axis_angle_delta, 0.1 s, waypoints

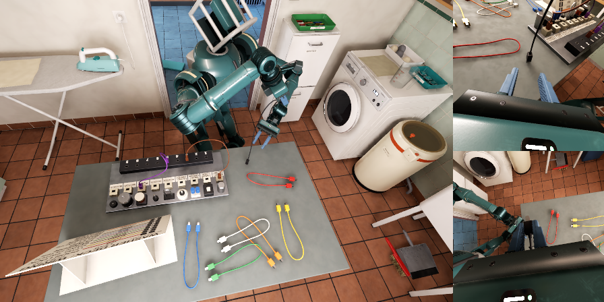R 444 -143 429, 35 44 -82, 77 -63 -1, 17. L 394 -113 73, 0 -86 -50, -100 0 0, 42. Base. Camera 600 -785 968, -29 49 -82, 81 58 6

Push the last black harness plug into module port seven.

right position: 0.1 0.3 0.3; rotation: 0.13 -0.13 -0.98 0.9; gripper: 0.0
left position: 0.1 0.1 0.0; rotation: 0.01 -0.05 1.00 0.9
base: 0.0 0.0 0.0
